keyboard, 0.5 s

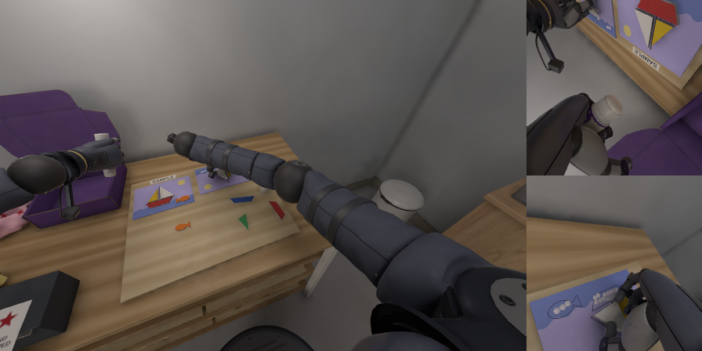R -163 510 531, 0 100 0, 54 0 84, 18, tips 17 24 107, 17 69 108, 6 44 69, -10 41 61, -21 40 55. L -466 358 445, -65 32 69, -76 -28 -59, 9, tips 15 -12 124, 19 -37 68, 5 -35 67, -9 -32 62, -28 -85 109. Base. Camera 534, 0 71 71, 100 0 0

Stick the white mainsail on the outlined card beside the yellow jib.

R> f12 s2 e2 x4 L> z3
